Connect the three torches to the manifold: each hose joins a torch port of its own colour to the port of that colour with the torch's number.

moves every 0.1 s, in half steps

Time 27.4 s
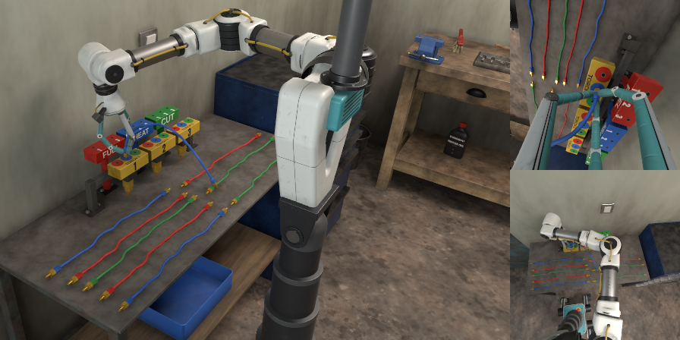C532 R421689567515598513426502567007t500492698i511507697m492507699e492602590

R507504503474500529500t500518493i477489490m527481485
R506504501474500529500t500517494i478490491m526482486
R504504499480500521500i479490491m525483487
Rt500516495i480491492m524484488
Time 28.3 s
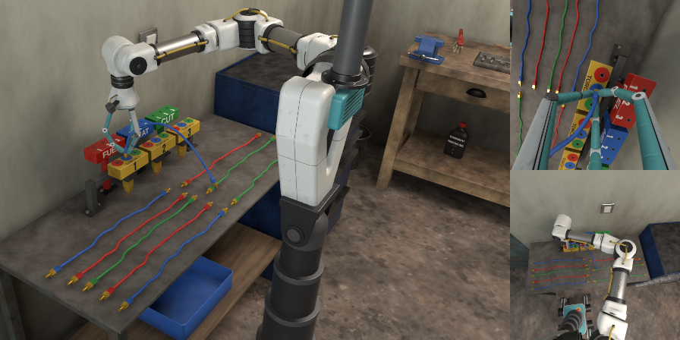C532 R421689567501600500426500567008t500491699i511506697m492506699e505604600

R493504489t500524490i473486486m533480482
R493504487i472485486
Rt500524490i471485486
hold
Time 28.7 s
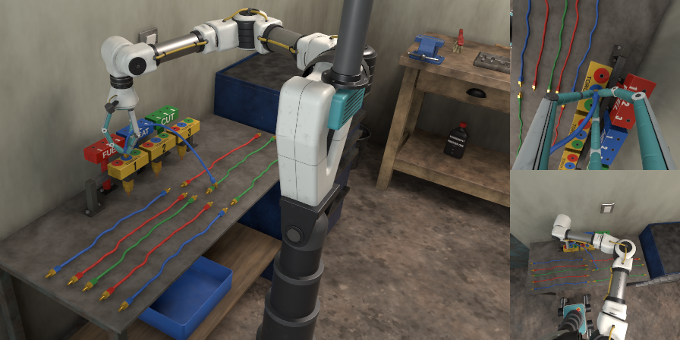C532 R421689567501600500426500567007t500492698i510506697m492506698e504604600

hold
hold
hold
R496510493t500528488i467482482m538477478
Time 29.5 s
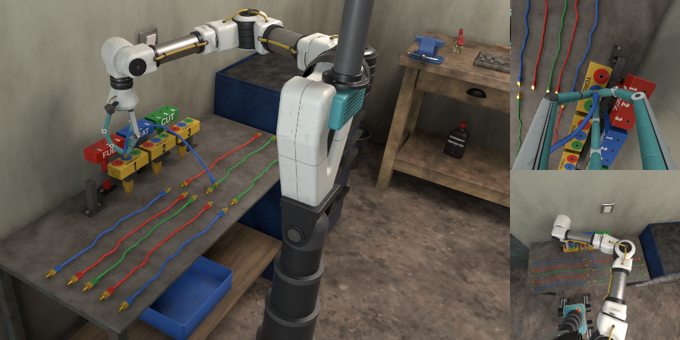C532 R420690567500600501426500567007t500492698i511506697m493507698e504604600

R499534494t500534483i462479478m541474474
R499532494
hold
R498518492
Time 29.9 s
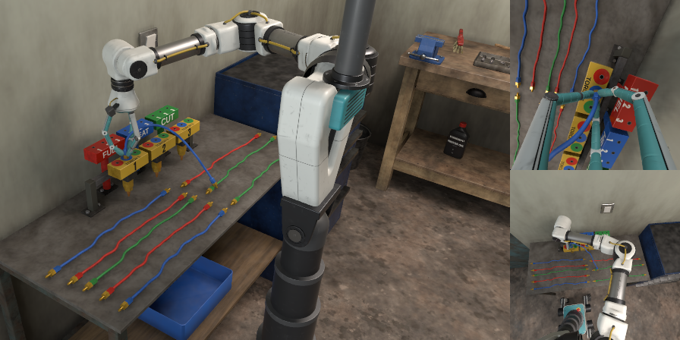C532 R420691567500600501426499567007t500493697i511506697m493507698e504605600

R498510492
R498506492
R496502493
R498500492
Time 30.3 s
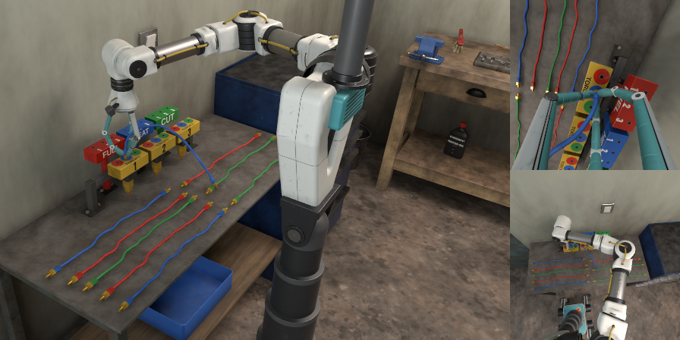C532 R421691567500600500426500567007t500493697i511506697m493507698e504605600

hold
hold
R499498494
R501496496
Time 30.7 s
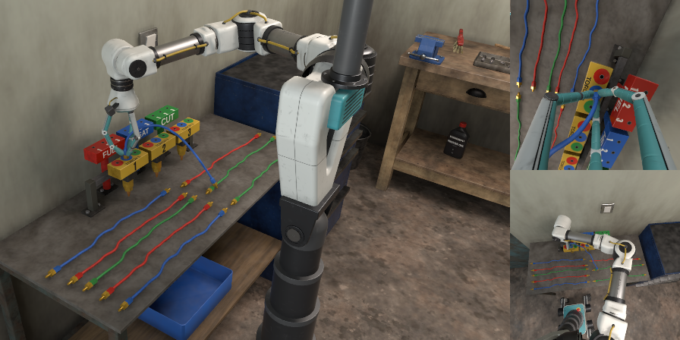C532 R421691567501600500426500567007t500493697i511506697m493507698e504605600

R501494496
hold
hold
R499496496t500526489i470483485m532479483
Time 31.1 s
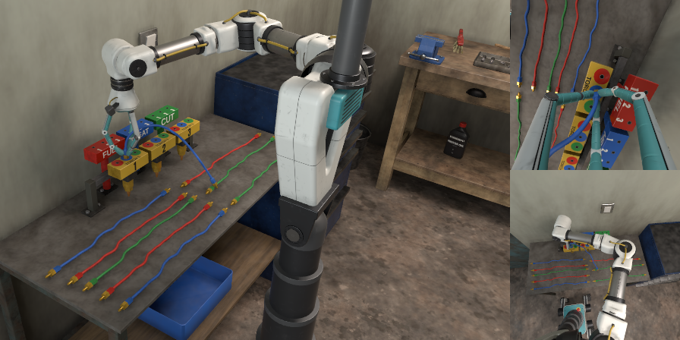C532 R421691567501600500426500567008t500492698i511506698m493507698e505605600

R499498496t500509497i489494496m511492496
R499496496t500499500i501500500m499500500
R501494496t500499500i501501500
R501480496t500499499i501501499m499501499
R501464496t500499499i501501499m499501499e503478503
R501438496501500504500t500493500i505503500m495503500
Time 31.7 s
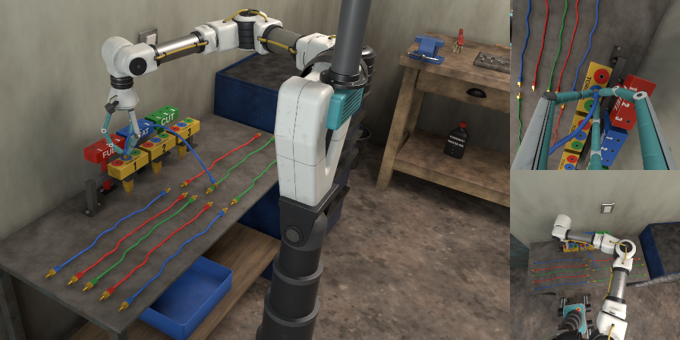C532 R420689567500600500426500567013t500490697i513507697m490509698e505604600

R503416497503500505500t500485502i511506502m487505501
R509390496504500507500t500483502i513508502m485506501
R519374492506500509500i509505501m490504501
R548374485507496511500i503502500e550438527
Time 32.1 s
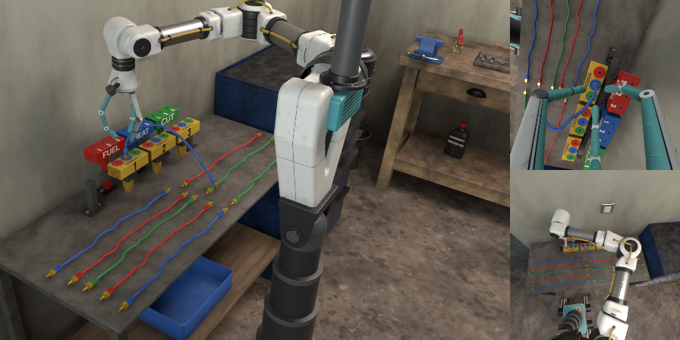C532 R421674567496600502426496567045t500472699i526515699m475515699e508596602

R581388479509492510500m499500500
R615420475508486508500t500499500
R638452476508482506500
R648480490506472501500
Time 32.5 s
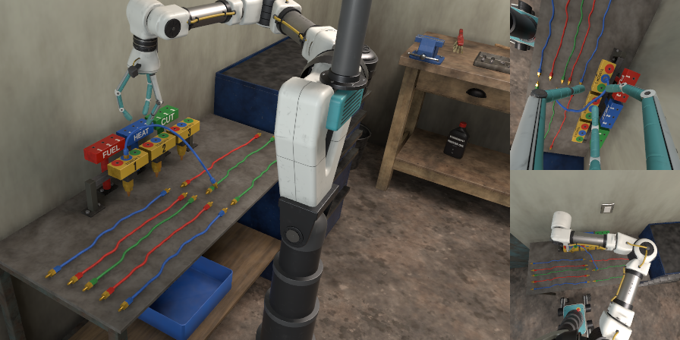C532 R436659564490599506422489562047t500470699i526515699m474515699e520589609

R650496510504462493500
R646510536505452486500e622504539
R638520554504444481500
R629526570503438477500
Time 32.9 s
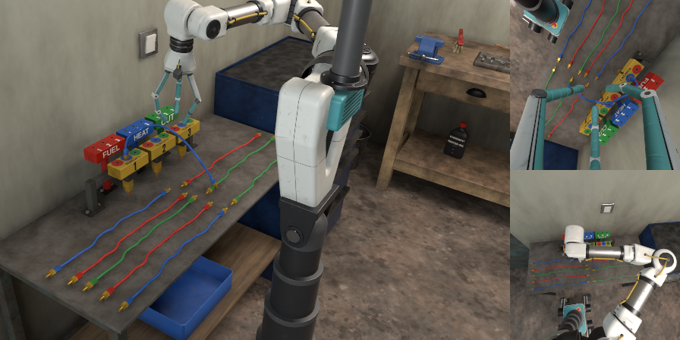C532 R456659567492599507412490545047t500470699i526515699m474515699e539590616

R621532580500432473500
R617536588498430472500
R611544589496428472500
R602562585493424471500e592528505
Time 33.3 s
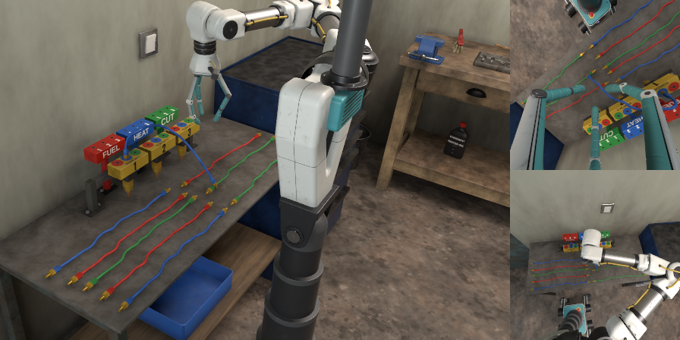C532 R478666582504600505400504506047t500470699i526515699m474515699e557594619

R586582578491422471500e568530503
R552608556491426471500e521534501
R516630531490436476500e478542501
R487642507494450481500
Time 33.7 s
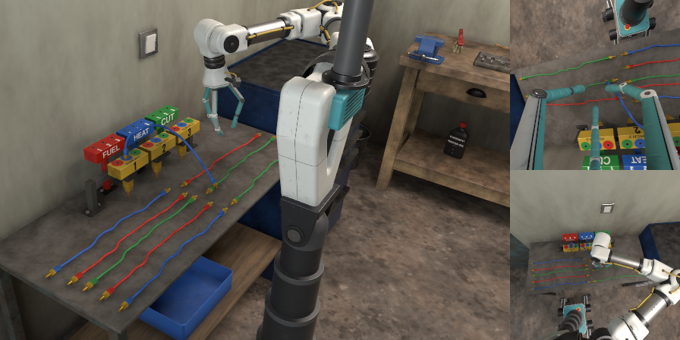C532 R490681592517598504408518466047t500470699i526515699m474515699e562599619

R471644492495466487500
R470634484497480495500
R473620480500490498500
R477598481
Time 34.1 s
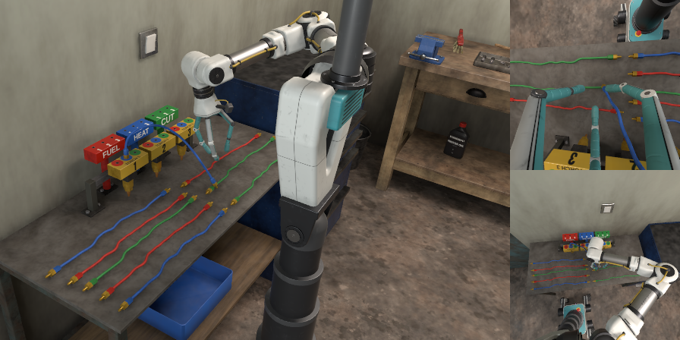C532 R485703591523597504415522452047t500470699i526515699m474515699e552607618

R481576482
R489546488
R494524493
hold
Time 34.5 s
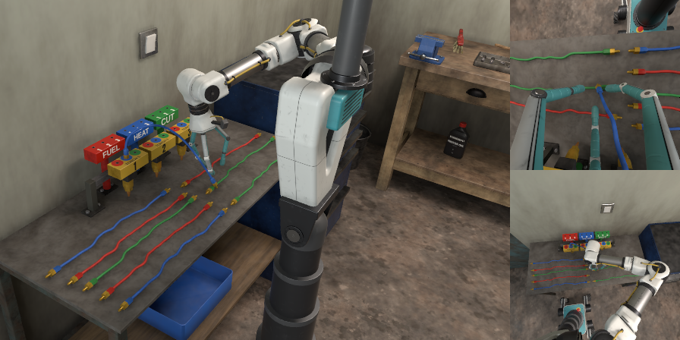C532 R483713590523597505415522452047t500470699i526515699m474515699e547612617

hold
hold
hold
R501516496e496500499
R501536494498498500500
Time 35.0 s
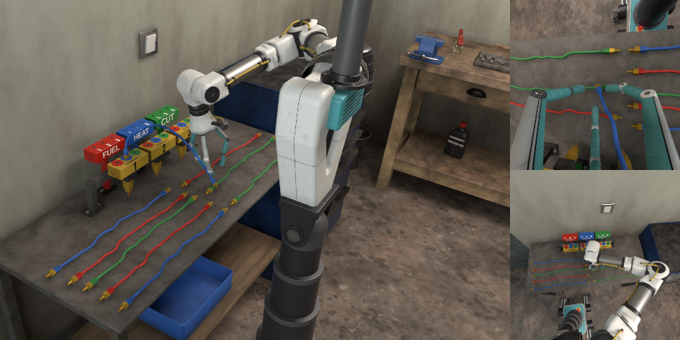C532 R483714589522597505415522452047t500470699i526515699m474515699e547612617

R501552494498498499500
R503556493
R503548493
R503536493
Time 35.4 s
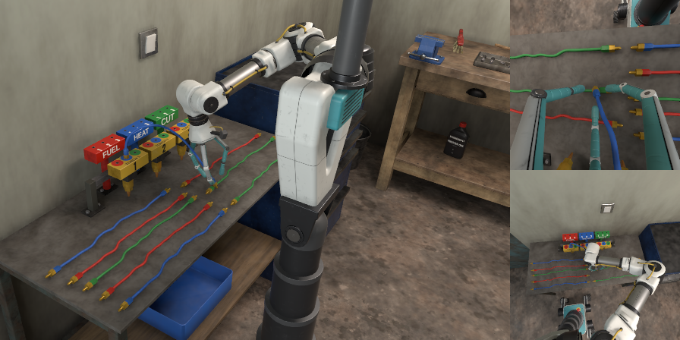C532 R483721589523597504416522451047t500470699i526515699m474515699e545615616

R501520496
hold
hold
hold
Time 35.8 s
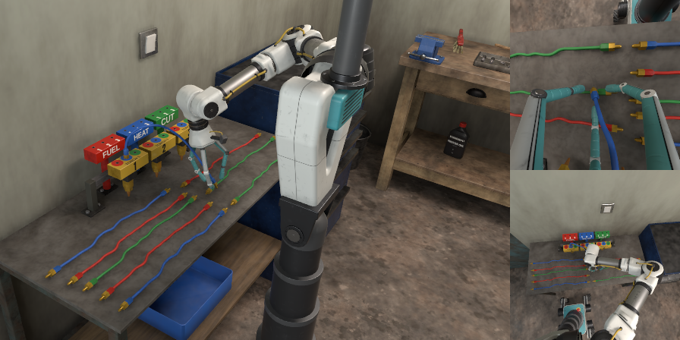C532 R483725589523597504416522451047t500470699i526515699m474515699e544617616

R501498498
hold
Rt500503500i499499500m502499500
R501498498t500508500i494496500m507496500
R501500498t500512500i491495500m510494500
R501498498t500512500i491495500m510494500
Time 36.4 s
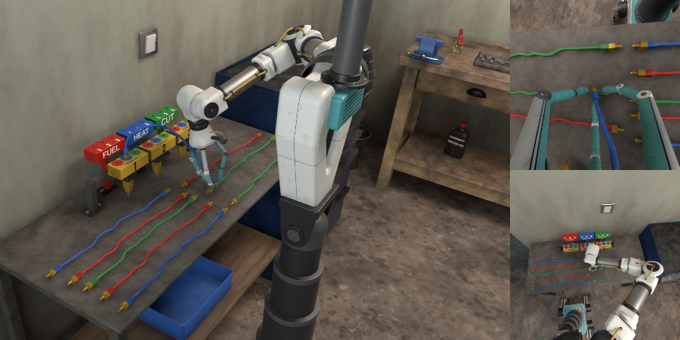C532 R483725589523597504416522451028t500481699i519511699m483510699e544617616

Rt500512500i491495500m510494500
R500494498t500505500i491495500m504497500
Rt500505500i497498500m504497500
Rt500499500i497498500m503498500
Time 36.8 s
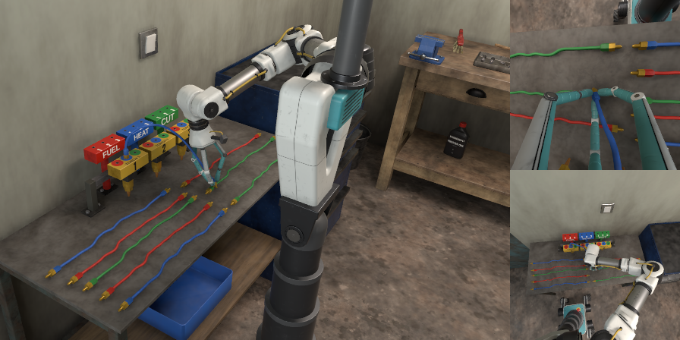C532 R483725589523597504416522451013t500488700i512507699m489506700e544617616

Rt500507497i492496497m509495496
Rt500520491i475486488m524486488
Rt500531486i463479479m536479479
Rt500532485i460477476m540477476
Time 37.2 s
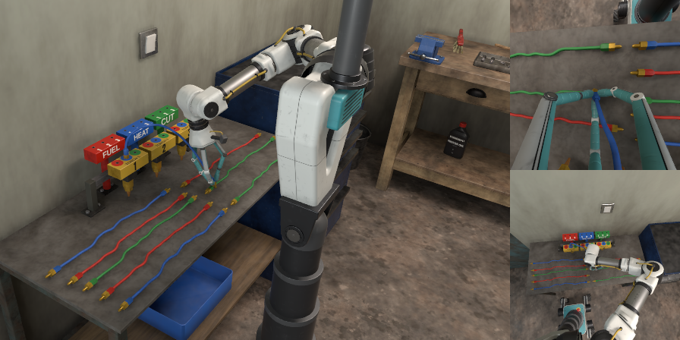C532 R483725589523597504416522451007t500491698i510506698m491505699e544617616

Rt500524490i468481483m532482483
R501494496t500522491i470481484m530483484
R499482494500498500500
R496462493499494502500
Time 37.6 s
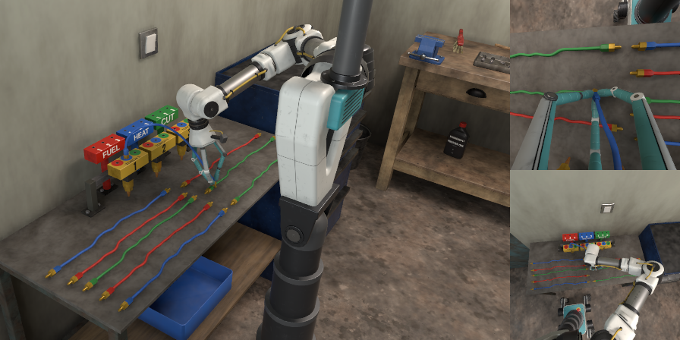C532 R483724588523597504416522450008t500491698i510506698m491506699e544617616

R492436492495488503500
R485412489493482506500
R470390484489474507500
R452378478486464509500e501450506
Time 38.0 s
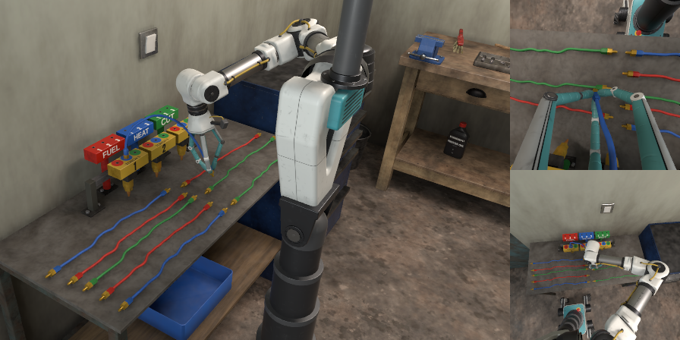C532 R480711587519598502421517441008t500491698i510506698m491506699e547612617

R428374474483454514500e484448502
R411378469479446517500e471448499
R397386464480440519500i470482484
R387392465480438521500
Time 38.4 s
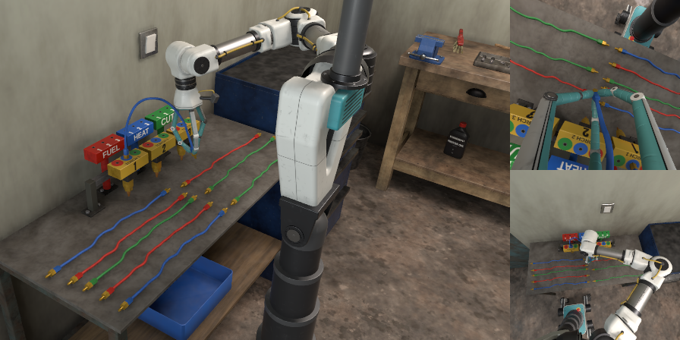C532 R465692582511599496441503420008t500491698i510506698m491506699e543604617

R381398466481436523500
R378402469483438524500
R374408480485438524500
R372414495487442526500
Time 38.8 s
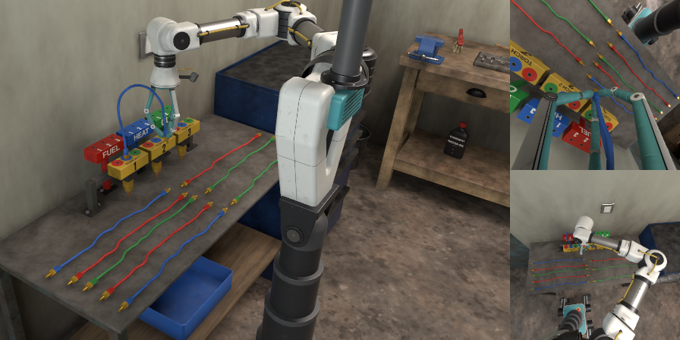C532 R445678578501599488472489405008t500491698i510506698m491506698e533600615

R370428524491448523500e435482476
R373444552492458520500e432488473
R380466584495470515500e429492469
R392488599496480511500
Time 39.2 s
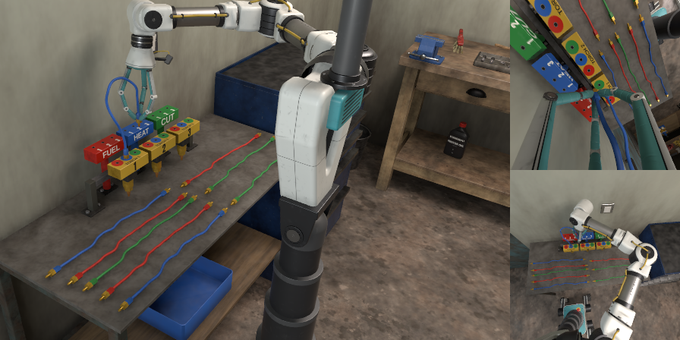C532 R424669586494598483495483402008t500491698i510506698m491506699e521597610

R410514599500486508500
R429534584t500526488i466480481m534480481
R455550556501494504500t500530486i462478478m537478477
R476554528t500533484i458476475m541476474
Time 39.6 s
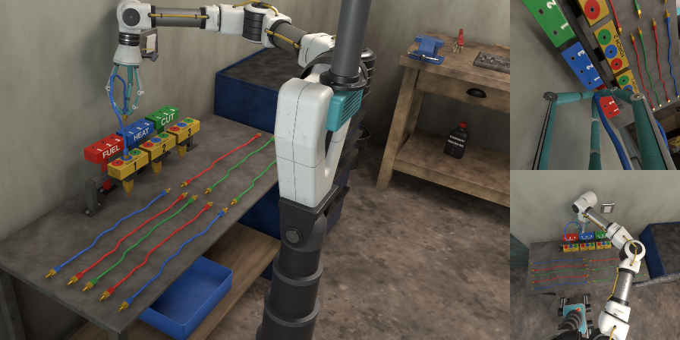C532 R413675599493598482500482402007t500492697i510506698m492506698e511600605

R490540509
R498524500502500501500t500525489i466480481m533480481
Rt500522491i470482484m529482484
hold
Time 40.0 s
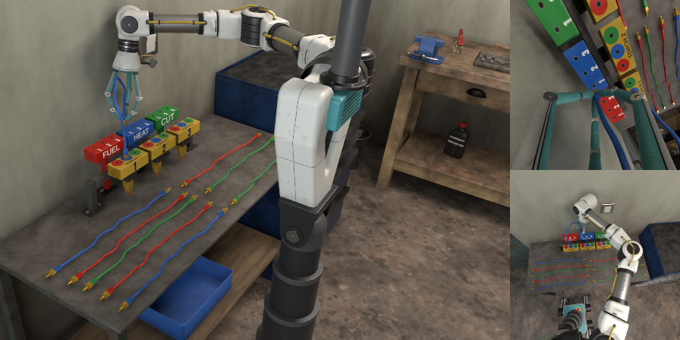C532 R412679600492598482501482402007t500492697i510506698m491506698e510603604

hold
hold
R503502497504500499500
R503508497
R503512497504500499500
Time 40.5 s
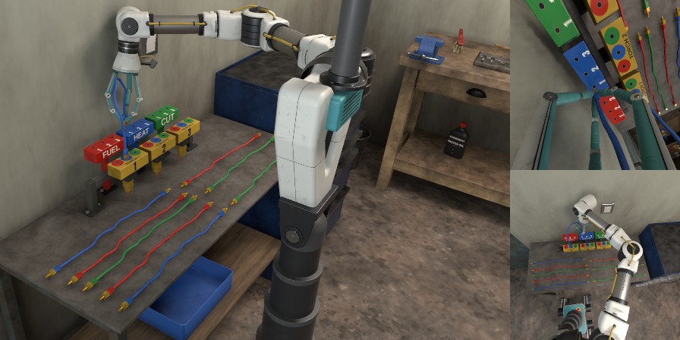C532 R412680600492598484501484401007t500492697i510506698m491506698e510603604

R503514495
R501514496
R501516496
R501518498
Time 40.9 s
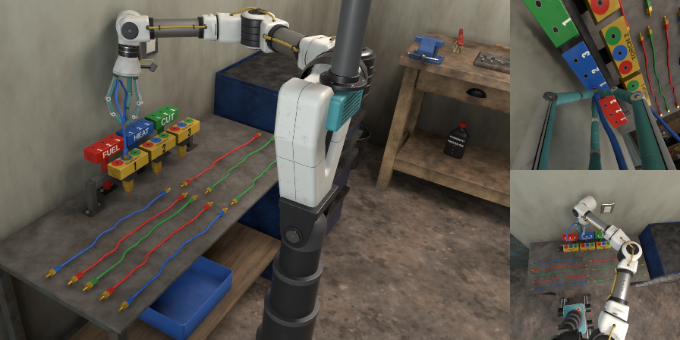C532 R412683600493598484501484401007t500492697i510506698m491506698e510605604

R501518498e497506497
R501514498
Rt500526489i466480481m534480481
Rt500529487i462477478m537478478
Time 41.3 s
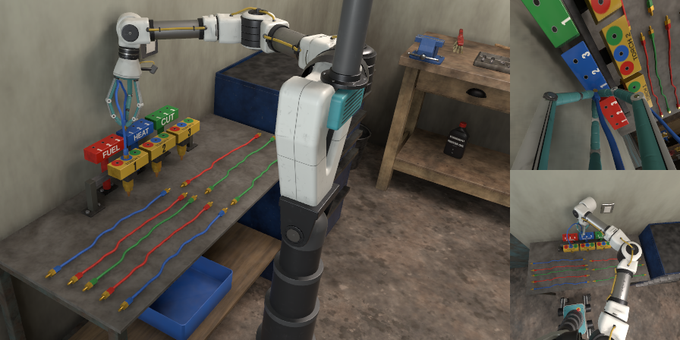C532 R413685600492598484501484401007t500492697i510506698m492506698e510605604

Rt500532484i458475474m541475474
Rt500532485
hold
hold
R501502496509500494500
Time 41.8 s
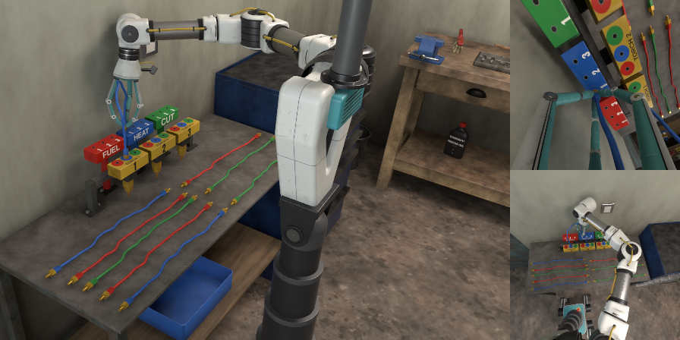C532 R413685600492598484501484401007t500492697i510507698m492506698e510605604

R499502494519500492500t500527489i464478480m535479480
R498502492526500488500t500523490i468481483m531481483
R497502495528502487500t500521492i471482485m528483485
R499502496t500519493i474484487m526484487
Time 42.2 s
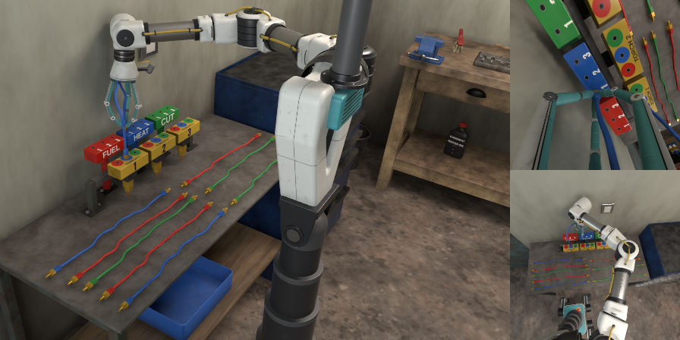C532 R412685600497600495500495400007t500492697i510507698m491506698e506603601

R500504498513502495500t500518493i475485488m524485488
Rt500518493i476486489m523486489
Rt500517494i477486490m522487490
Rt500516494i478487490
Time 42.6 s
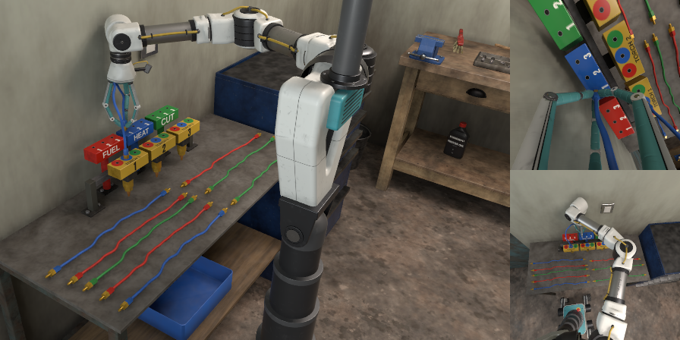C532 R412685600499600500500500400008t500491698i510506698m491506698e505603600

Rm521487490
Rt500520492i474484487m525485487
R504510501t500531485i461477477m538477477
R504516501t500533484i459476475m540476475
R504522501m540476475
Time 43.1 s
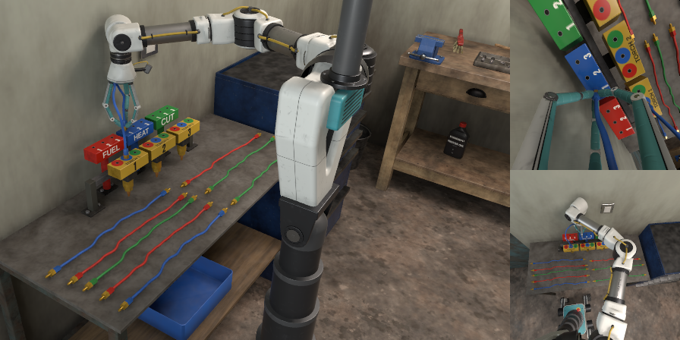C532 R412685600499600500500500400007t500492698i510506698m492506698e505603600

R502528501i459475475
R502532501
R503536503
hold
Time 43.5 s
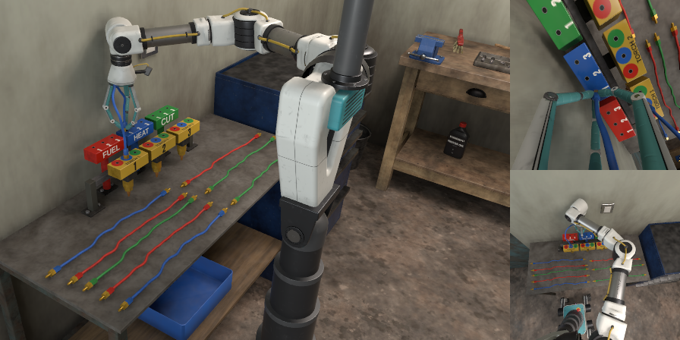C532 R412687600499600500500500400007t500492697i510506698m492506697e504604600

R503526503
R503520503
R503512503
R502506501
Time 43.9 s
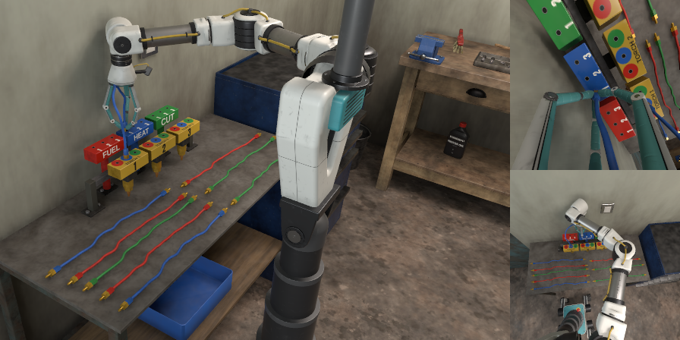C532 R412687600499600500500500400007t500492697i510506698m492506697e504604600

R502502501501500498500
hold
hold
hold
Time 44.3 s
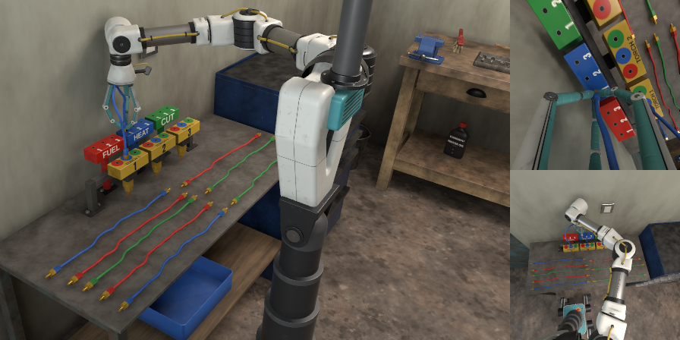C532 R412686600500600500500500400007t500492697i510506698m492506697e504604600

R502498500
R501496498
R501494496
hold
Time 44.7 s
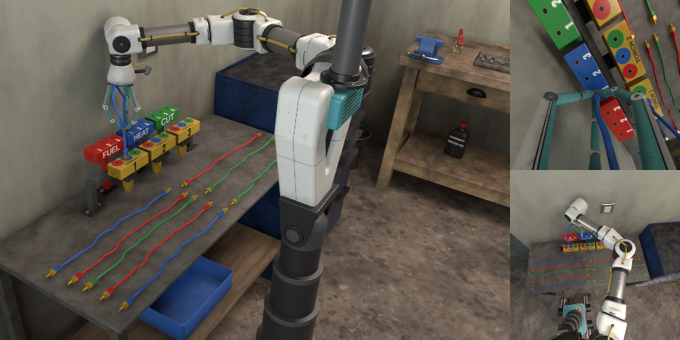C532 R412686600500600500500500400007t500492697i510506698m492506697e504604600

hold
Rt500526488i466480482m533480482
Rt500522491i471483486m529483486
R500496498500500500500t500512496i485491494m515491494
Rt500501500i499500500m501500500
Rt500499500i500500499m499500500
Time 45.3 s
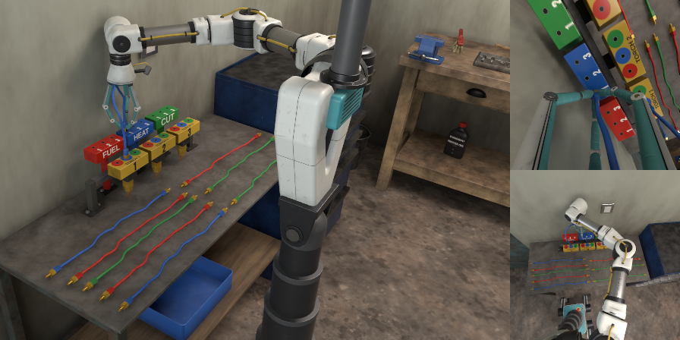C532 R412686600500600500500500400008t500491698i511507699m492506698e504604600

Rt500499499i500500499m499500499
R503488495t500498499i500500499m499500499e500488500
R506474492t500498500i501500500m498501500e503484503
R511450495t500490501i508504501m492504501e506474507
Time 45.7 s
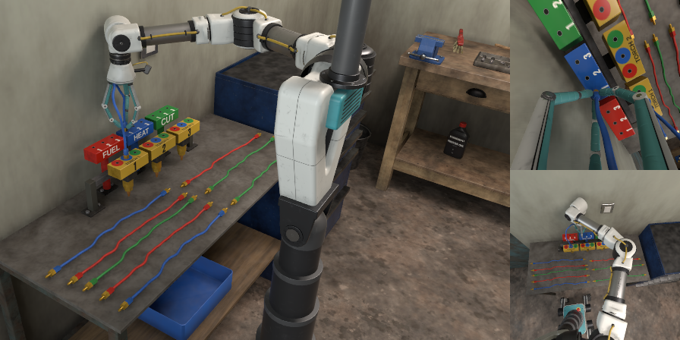C532 R412685600500600500500500400014t500488698i513508698m489507698e504602600

R514426499t500487501i511506501m489506501e512470509
R516400507t500489501i508504501e512456509
R515378513m495502501e514448507
R514358517t500498501e513438503
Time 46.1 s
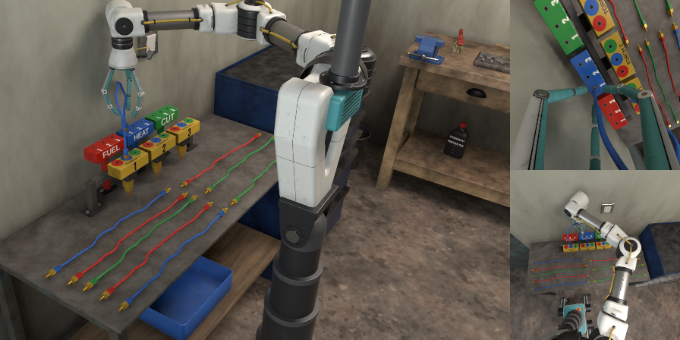C532 R414672601500600500500500400038t500475699i523513699m479513699e507596602

R513346513e505432497
R514344499500502500500m499500500e507430494
R517348477500508500500e506430492
R526370443500518500500
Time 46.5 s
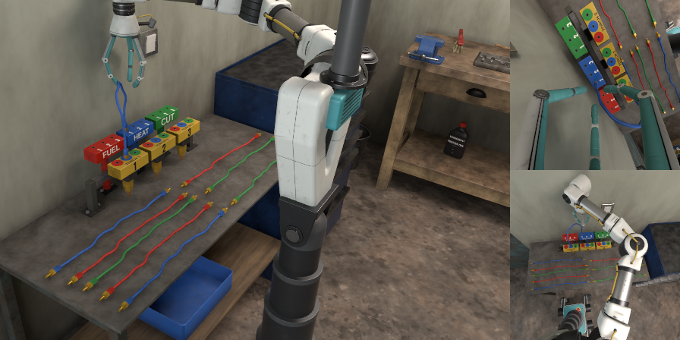C532 R416651602499600500499500400039t500474700i523513699m477513700e509585602

R537402405500530500500
R545440375500538502500
R551470357499544502500e525478511
R547492347499546502500e518484506
